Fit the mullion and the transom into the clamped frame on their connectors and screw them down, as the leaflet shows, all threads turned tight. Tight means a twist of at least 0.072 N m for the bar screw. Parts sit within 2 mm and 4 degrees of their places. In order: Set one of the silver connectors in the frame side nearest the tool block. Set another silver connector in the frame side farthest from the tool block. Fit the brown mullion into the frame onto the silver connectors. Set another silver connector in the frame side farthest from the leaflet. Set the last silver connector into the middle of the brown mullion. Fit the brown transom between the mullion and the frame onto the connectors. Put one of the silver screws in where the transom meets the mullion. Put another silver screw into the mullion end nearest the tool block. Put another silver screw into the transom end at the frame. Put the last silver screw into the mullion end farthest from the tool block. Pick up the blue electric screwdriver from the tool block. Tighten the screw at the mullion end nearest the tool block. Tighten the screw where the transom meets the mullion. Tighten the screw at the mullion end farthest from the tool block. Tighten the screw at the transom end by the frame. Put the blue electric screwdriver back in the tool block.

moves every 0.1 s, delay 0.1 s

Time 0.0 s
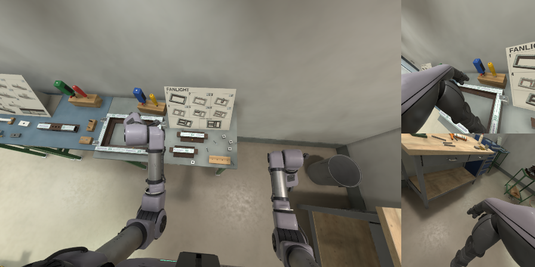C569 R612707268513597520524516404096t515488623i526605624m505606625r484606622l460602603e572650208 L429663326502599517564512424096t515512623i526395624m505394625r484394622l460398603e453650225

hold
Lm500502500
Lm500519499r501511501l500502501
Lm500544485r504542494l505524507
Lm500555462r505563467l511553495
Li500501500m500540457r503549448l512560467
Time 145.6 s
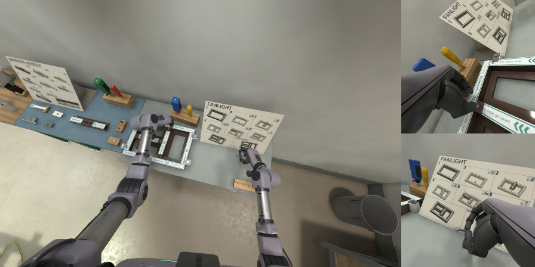C568 R553709302453585524513480597000t515538608i521550610m505544565r488542558l472540552e558649190 L451705345499600510419505442018t515470625i522436626m505436626r489460566l473462559e437641252

R443496519512491514500 L537492465520502484500
R443496520511491515500 L540493465520502483500
R443496521510491516500 L540494467519502484500
R445495521510491516500 L538495469519502484500
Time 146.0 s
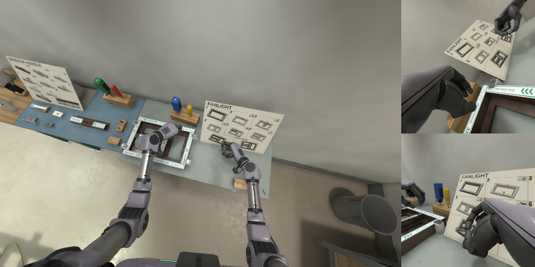C568 R527706311433568529505465594000t515538608i521550610m505544565r488542558l472540552e551650200 L467700331521590537422539451018t515470625i522436626m505436626r489460566l473462559e438649227

R454496517509492513500 L535496470518502485500
R465498513507494510500 L533497472516502486500
R480499507503497506500 L532498474515502486500
L529498477514501487500
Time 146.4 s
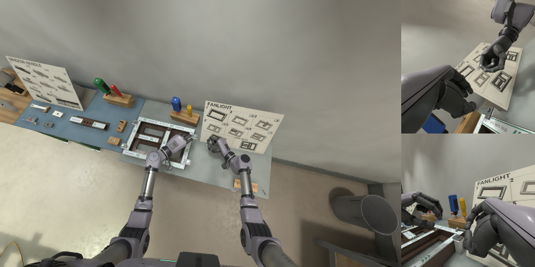C568 R508704318419552529503455589000t515538608i521550610m505544565r488542558l472540552e547650213 L483698319540572557432565466018t515470625i522436626m505436626r489460566l473462559e440651211

R499500500t501503499i500496497 L527498478513501488500
Rt501502500i500497498m500500501r500500501l500500501 L526498479512502489500
Rr500500502l500499501 L521498483510501491500
Rm500500502l500499502 L516499487508501493500
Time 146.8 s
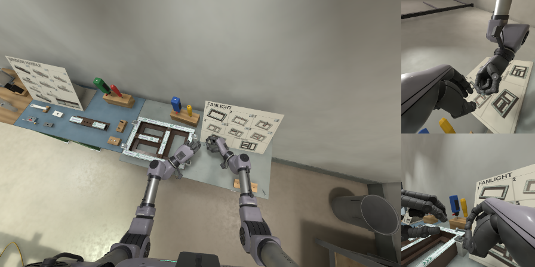C568 R507704318419551528503455589000t515538609i521550610m505544566r488542558l472540553e546650215 L495696310551553568443580481018t515470625i522436626m505436626r489460566l473462559e442650206

L509500493504501496500
hold
L500500500
hold
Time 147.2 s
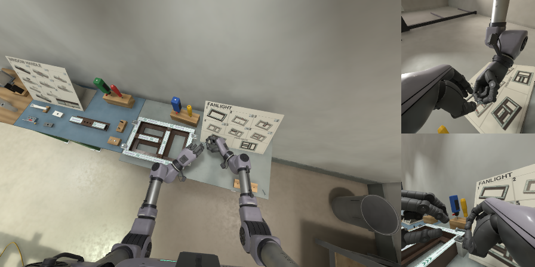C568 R507704318419551528503455589000t515538609i521550610m505544567r488542559l473539554e546650215 L498695308553546571447583485018t515470625i522436626m505436626r489460566l473462559e443650205

hold
hold
L502503502502502496500
L504507504504503493500
L505509507505504491500
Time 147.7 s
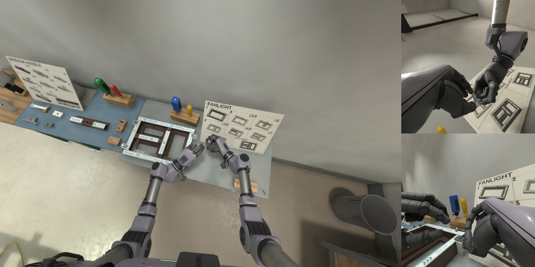C568 R508704318419551528503455589000t515538609i521550610m505544567r488542559l473539554e547650215 L499696308557543570450586488018t515470625i522436626m505436626r489460566l473462559e442650208

L506511508506504490500
L507510509505503492500
L507507509503502495500
L507505506501502497500
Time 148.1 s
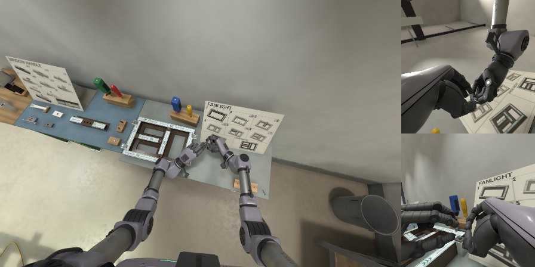C568 R507704318419551529503455589000t515538609i521550610m505544567r488542559l473539554e546650215 L502700311565530570461592497018t515470625i522436626m505436626r489460566l473462559e442650225

L505503504
L503502502
hold
hold
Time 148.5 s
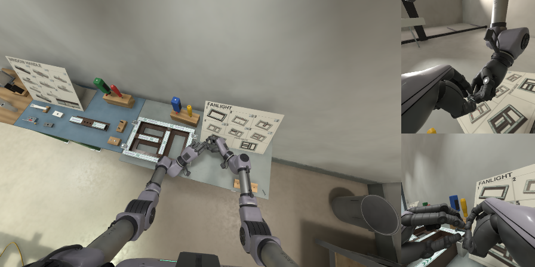C568 R507704318419551528503455589000t515538609i521550610m505544567r488542559l473539554e546650215 L504701313566528570463593498018t515470625i522436626m505436626r489460566l473462559e444648233

hold
Lt500496500i500504500m500504500
Lt500494500i499506500m500506500
Li499506500m500506500
Lt500495500i499506500m500506500
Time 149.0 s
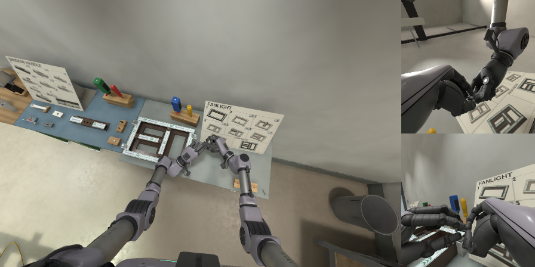C568 R508704318419551528503455589000t515538609i521550610m505544567r488542559l473539554e546650215 L504701313566528570463593498010t515465625i522441626m505441626r489460566l473462559e444648233

Lt500495500i499506500m500506500
Lt500495500i499506500m500506500
hold
Lt500496498i500503498m500502498r500500499l500500499
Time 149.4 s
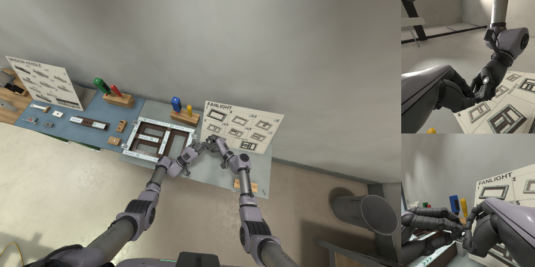C568 R508704318419551528503455589000t515538609i521550610m505544567r488542559l473539554e547650215 L504701313566528570463593498000t515461625i521447626m505447626r489460566l473462559e444648233

Lr500500497l500500498
Li500501499l500500497
Lr500500497
Rt500501500i500498499
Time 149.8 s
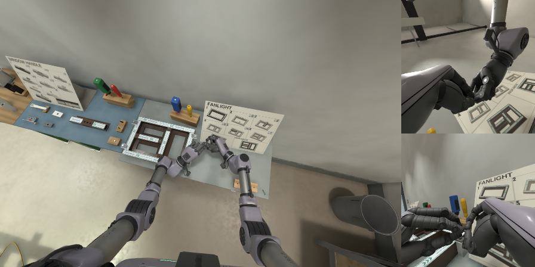C568 R507704318419551528503455589000t516538609i521550610m505544567r488542559l473539554e546650215 L504701313566528570463593498000t515461624i521448625m505447625r489460563l473462557e444648233

R500500500t499500500i500500501
Rt500499500i500501500
hold
Rt500498500i500502500
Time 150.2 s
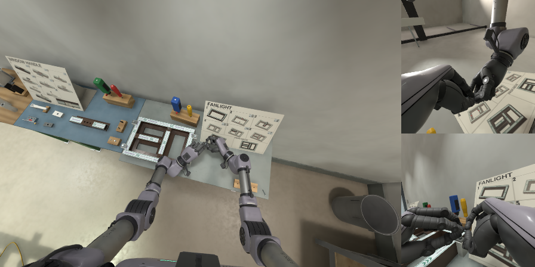C568 R507704318419551528503455589000t515537609i521551610m505544567r488542559l473539554e546650215 L504701313566528570463593498000t515461624i521448625m505447625r489460562l473462556e444648233

Rt500498500i500502500
Rt500495500i500505500
Rt500492500i501510500m500499503r500499503l500499502
Ri501509500m500499505r500499505l500499504 L497498497r500499499l500499499
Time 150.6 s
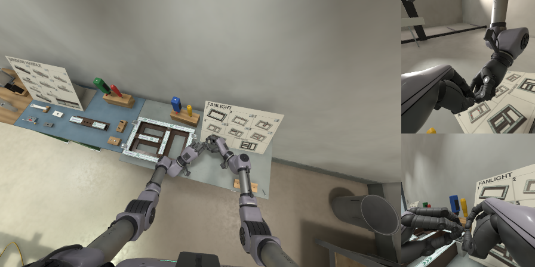C568 R507704318419551528503455589001t515533609i522555610m505544567r488542560l473539554e546650215 L504701313566528570463593498000t515460624i521448625m505447625r489460562l473462556e444648233

Rt500497500m500500505r500499505l500499504 L492496494
Rt500501499m500500504r500499503 L489495491
L488493490
Rr500500501l500500501 L491494492
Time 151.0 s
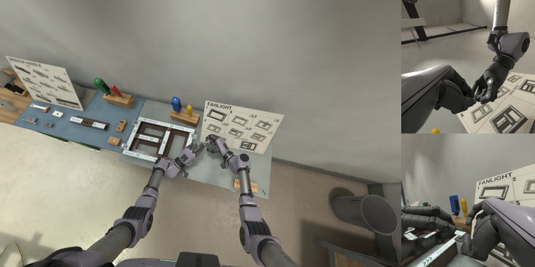C568 R507704318419551528503455589008t515529608i522562610m505543573r489540565l473538559e546650215 L501699310566529569462593498000t515460624i521448625m505447625r488459561l473461555e442649227

Rr500500501 L496497496
R500500500
hold
hold
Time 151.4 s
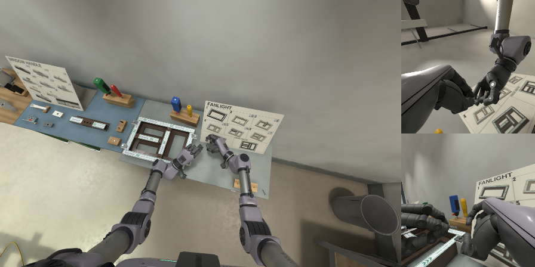C568 R507704318419551528503455589008t515530608i522562610m505543574r489540566l473538559e546650215 L499698309566528570463593498000t515460624i521448625m505447625r488459561l473461555e440650222

R512501491500495496500 L485500504496498504500
R526501482499489491500 L468501509492495508500
R537503473498484487500 L453502511488493511500
R543504468498482485500 L445501514486492513500
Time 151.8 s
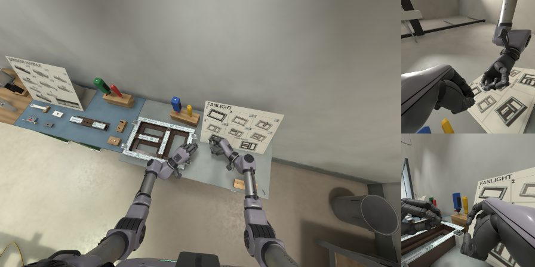C568 R515705312421559519489456589008t515530608i522562610m505543574r489540566l473538559e550650212 L489699311560539570456589488000t515460624i521448625m505447625r488459561l473461555e436650218

R546503466498481484500 L441501516485492514500
R547504465498480483500 L442502515485492514500
R547504466500479483500 L445501515485492513500
R546504466503480484500 L449501515486492511500
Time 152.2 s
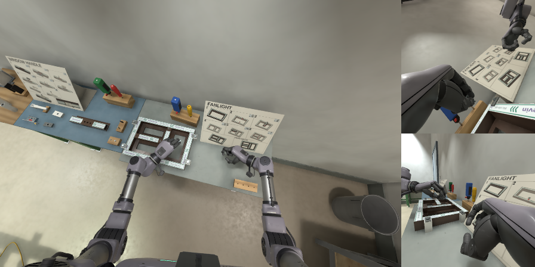C568 R536707296436577497454466582008t515530608i522562610m505543574r489540566l473538559e565650206 L464701318542565563441573464000t515460624i521448625m505447625r488459561l473461555e422648210

R546504465504480484500 L451501515487492511500
R546505463504480484500 L451502514486492511500
R546504464505480484500 L451502515486492510500
R547505463506479484500 L448502516486492510500
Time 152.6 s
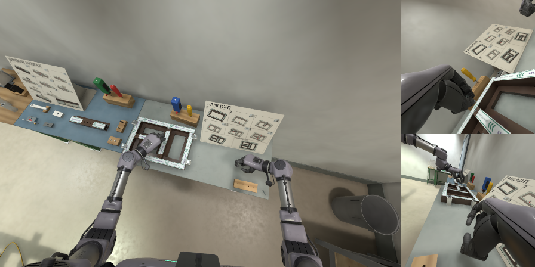C568 R557709280460591486425476562008t515530608i522562610m505543574r489540566l473538559e579646201 L442702324525582551436554444000t515460624i521448625m505447625r488459561l473461555e413646211

R545505464508480486500 L447503516484492510500
R545505463509480487500 L443503517482492511500
R545505463510481487500 L440504518481492510500
R544507464510481488500 L439505519481491510500
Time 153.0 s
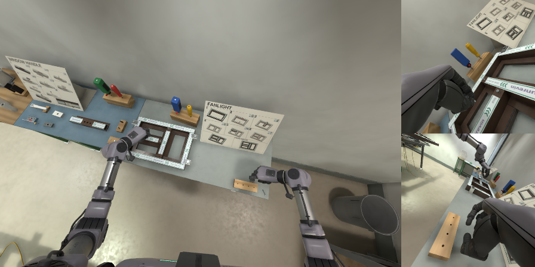C568 R578712264485598490406489534008t515530608i522562610m505543574r489540566l473538559e592640191 L417703330508595531437529427000t515460624i521448625m505447625r488459561l473461555e406643220

R536513470508484490500 L448509516483492509500
R528519478506489492500 L459514513486494507500
R514524489503494496500 L477518506492497505500
R504524496 L492518502
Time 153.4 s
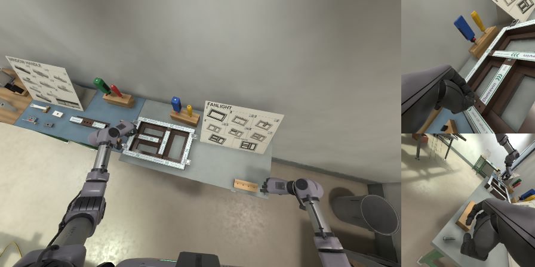C568 R593718252500600500401500513008t515530608i522562610m505543574r489540566l473538559e600633184 L396708336495599509443505418000t515460624i521448625m505447625r488459561l473461555e403638237

R500514499 L500513499
hold
R500500500 L500501500
hold
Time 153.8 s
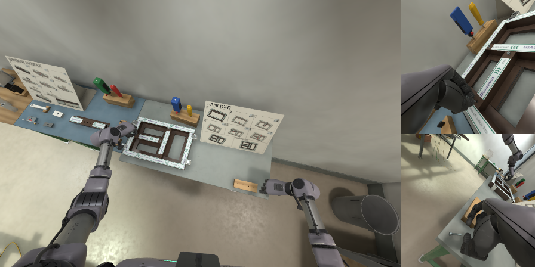C568 R593723252500600500401500512008t515530608i522562610m505543574r489540566l473538559e597636186 L396712336494599508443503418000t515460624i521448625m505447625r488459561l473461555e405638240

hold
R500502500501500500500 L500501500
R499504500502500499500 L501502499501500499500
R499505499503500499500 L501503498
R499505499 L500503498501500499500
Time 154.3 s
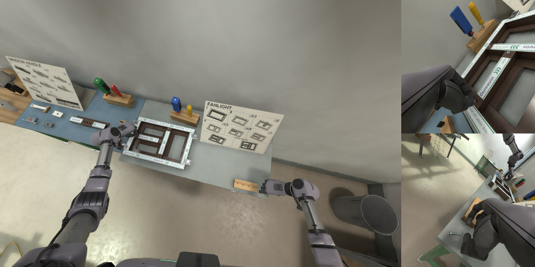C568 R593724252500600501401500512008t515530608i522562610m505543574r489540566l473538559e596636186 L396713336494599509443504418000t515460624i521448625m505447625r488459561l473461555e405638240

R500505499502500500500 L500502500
R500505501503499500500 L500502501
R500505499
R500505499502500500500 L500501501
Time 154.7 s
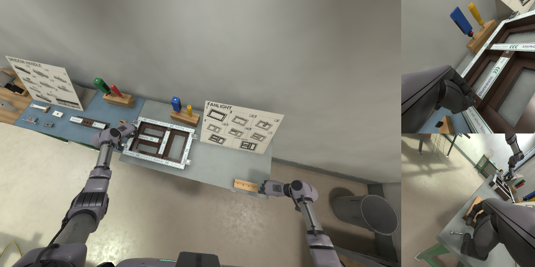C568 R593727252501600505401500511008t515530608i522562610m505543574r489540566l473538559e596636185 L396714335495599510443505418000t515460624i521448625m505447625r488459561l473461555e405638240

R500505499503500500500
R500505500 L500501501
R500505500502500499500 L500502500
R499505500503500499500 L500501501
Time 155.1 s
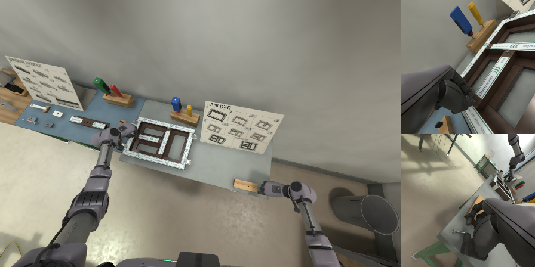C568 R593729252501600508401500511008t515530608i522562610m505543574r489540566l473538559e595637185 L396714336495599510443505418000t515460624i521448625m505447625r488459561l473461555e405638241

R499505498 L500501500
R500505499502500500500 L500501501
R500505501 L500502501
R499505501 L500502500
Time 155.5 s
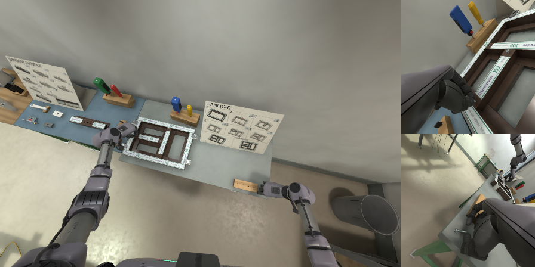C568 R593731252501599512401500511008t515530608i522562610m505543574r489540566l473538559e594637185 L396715336495599510443505418000t515460624i521448625m505447625r488459561l473461555e406638242

R500505500 L500503499
R500505499 L500504499
R500499500 L500499500
Ri500500499
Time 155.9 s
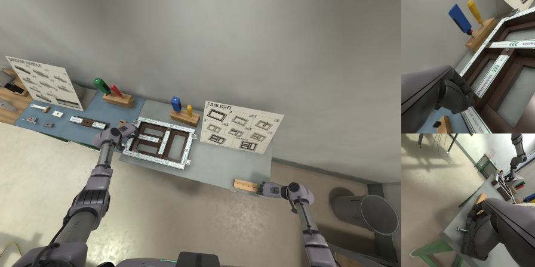C568 R593733252501599512401500511008t515530608i522562610m505543574r489540566l473538559e593638186 L396716336495599510443505418000t515460624i521448625m505447625r488459561l473461555e406638242

hold
hold
hold
hold
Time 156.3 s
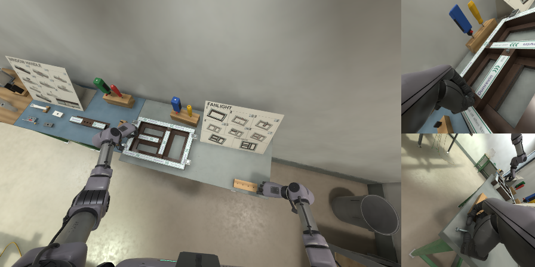C568 R592733252501599512401500511007t515530608i522562609m505543574r489540566l473538559e593638185 L396716336495599510443505418000t515460624i521448625m505447625r488459561l473461555e406638242

hold
L501502500
L501503500
hold
hold
